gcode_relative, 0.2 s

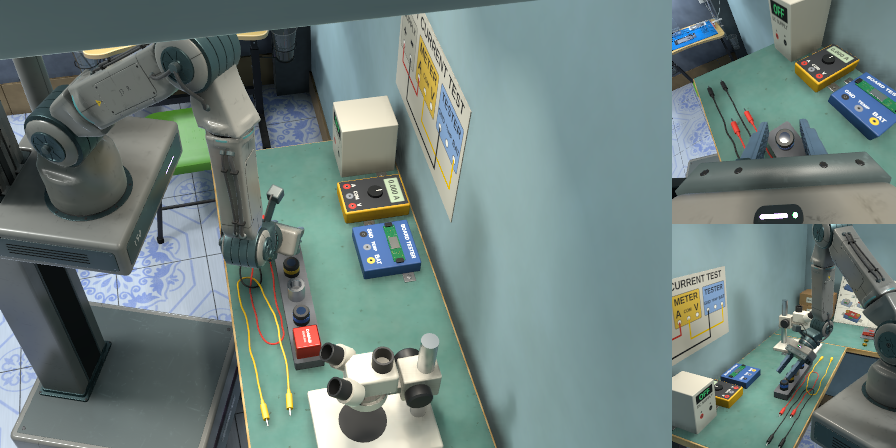R 435 31 893, 12 75 -65, 99 -16 0, 44. Camera 686 -938 2056, -10 65 -75, 99 16 1

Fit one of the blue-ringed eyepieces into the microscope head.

G91 G1 X-0.5 Y-0.8 Z-10.6
